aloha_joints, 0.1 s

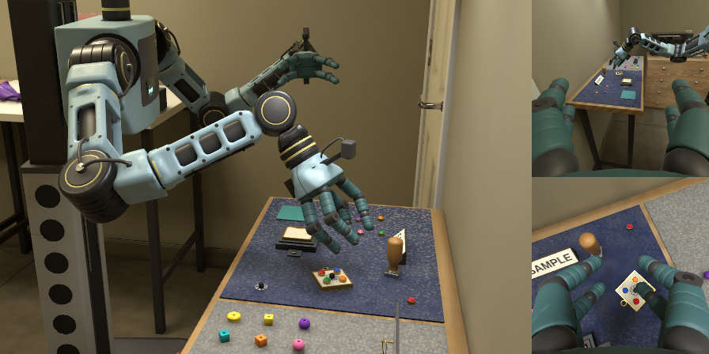R joints 6 56 10 109 -145 84 -50, 515 -504 78, 53 -32 -79, -54 -84 -2, 38, tips 19 -27 132, 19 27 132, -19 27 131, -19 -27 131. L joints 30 19 -2 98 -74 88 -145, 482 89 227, -1 -100 -7, -100 2 -4, 112, tips 19 66 131, 19 -66 131, -19 -66 131, -19 66 131. Torso joints 654. Camera 389 -1342 467, -1 94 -33, 100 1 0
[0.529, 0.335, -0.036, 1.718, -1.291, 1.542, -2.525, 1.00, 0.019, 0.066, 0.131, 0.019, -0.066, 0.131, -0.019, -0.066, 0.131, -0.019, 0.066, 0.131, 0.101, 0.972, 0.166, 1.906, -2.525, 1.474, -0.870, 0.34, 0.019, -0.027, 0.132, 0.019, 0.027, 0.132, -0.019, 0.027, 0.131, -0.019, -0.027, 0.131, 0.654]

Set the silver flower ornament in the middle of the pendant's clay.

[0.529, 0.335, -0.036, 1.718, -1.291, 1.542, -2.525, 1.00, 0.019, 0.066, 0.131, 0.019, -0.066, 0.131, -0.019, -0.066, 0.131, -0.019, 0.066, 0.131, 0.101, 0.972, 0.166, 1.906, -2.526, 1.474, -0.869, 0.81, 0.019, -0.057, 0.133, 0.019, 0.058, 0.133, -0.019, 0.058, 0.133, -0.019, -0.058, 0.133, 0.654]
